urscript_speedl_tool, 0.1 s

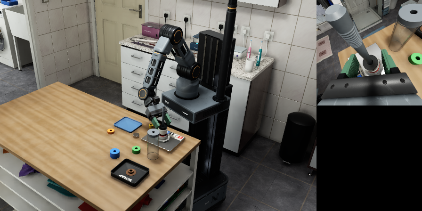R 48 891 1398, 47 50 -73, -84 1 -54, 59. Base. Camera 1001, 1 49 87, 100 -3 0

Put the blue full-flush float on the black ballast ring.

speedl(in_tool([-0.012, 0.005, -0.039, 0.00, 0.00, 0.00]), a=5)
rq_move(94)
set_base([0.000, 0.000, 0.00])
